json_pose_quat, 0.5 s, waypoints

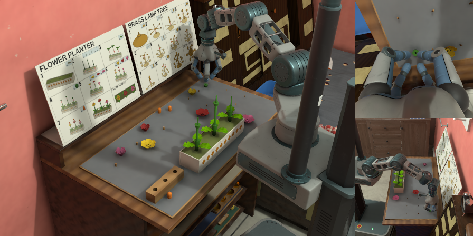R 678 -204 62, -1 0 -100, 68 73 0, 30, tips 0 -24 157, 24 0 157, 0 24 157, -24 0 157. Camera -588 1130 1089, 61 -56 -57, -67 -74 1
{"arm": {"position": [0.678, -0.204, 0.062], "rotation": [0.003, -0.366, -0.931, 0.001], "gripper": 0.030, "thumb": [0.000, -0.024, 0.157], "index": [0.024, 0.000, 0.157], "middle": [0.000, 0.024, 0.157], "ring": [-0.024, 0.000, 0.157]}}

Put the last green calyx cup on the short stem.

{"arm": {"position": [0.671, -0.198, 0.053], "rotation": [-0.001, -0.288, -0.958, 0.002], "ring": [-0.024, 0.000, 0.158]}}
